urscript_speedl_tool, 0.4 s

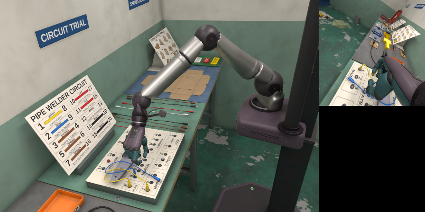R -111 680 756, 14 99 -8, -43 -2 -90, 10, tips 17 29 106, 18 65 108, 6 43 75, -10 40 66, -21 39 60. Base. Camera 1591, -3 50 87, 100 7 0

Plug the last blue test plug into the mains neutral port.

speedl(in_tool([0.041, -0.022, 0.081, -0.05, 0.16, 0.42]), a=5)
rq_move(230)
set_thumb([0.000, 0.000, 0.000])
set_index([0.000, 0.000, 0.000])
set_middle([0.000, 0.000, 0.000])
set_ring([0.000, 0.000, 0.000])
set_little([0.000, 0.000, 0.000])
set_base([0.000, 0.000, 0.000])
